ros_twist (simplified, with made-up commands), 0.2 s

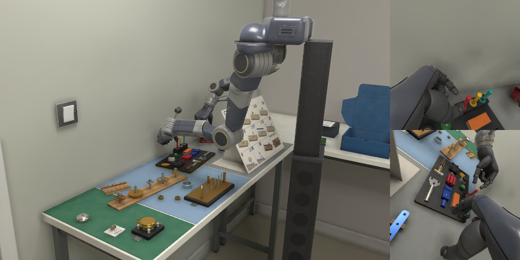R 420 -333 92, 0 0 -100, 29 96 0, 66, tips 15 6 125, 24 87 126, 6 87 125, -10 40 66, -21 39 59. L 520 -145 92, -18 -74 -64, -97 22 1, 9, tips 15 -30 124, 15 -65 125, 6 -44 74, -10 -40 66, -21 -39 60. Base. Camera -159 1393 666, 33 -90 -30, -94 -35 2

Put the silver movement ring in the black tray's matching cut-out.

right_twist: {linear: {x: -0.017, y: 0.240, z: 0.018}, angular: {x: 0.00, y: 0.01, z: 0.19}}
right_gripper: {position: 0.062}
right_thumb: {thumb_x: 0.000, thumb_y: 0.013, thumb_z: 0.000}
right_index: {index_x: 0.000, index_y: -0.008, index_z: 0.000}
right_middle: {middle_x: 0.000, middle_y: -0.008, middle_z: 0.000}
right_ring: {ring_x: 0.000, ring_y: 0.000, ring_z: 0.000}
right_little: {little_x: 0.000, little_y: 0.000, little_z: 0.000}
left_twist: {linear: {x: 0.032, y: 0.183, z: 0.114}, angular: {x: 0.15, y: -0.05, z: 0.05}}
left_gripper: {position: 0.010}
left_thumb: {thumb_x: 0.000, thumb_y: 0.000, thumb_z: 0.000}
left_index: {index_x: 0.000, index_y: 0.000, index_z: 0.000}
left_middle: {middle_x: 0.000, middle_y: 0.000, middle_z: 0.000}
left_ring: {ring_x: 0.000, ring_y: 0.000, ring_z: 0.000}
left_little: {little_x: 0.000, little_y: 0.000, little_z: 0.000}
cmd_vel: {linear: {x: 0.000, y: 0.000}, angular: {z: 0.00}}
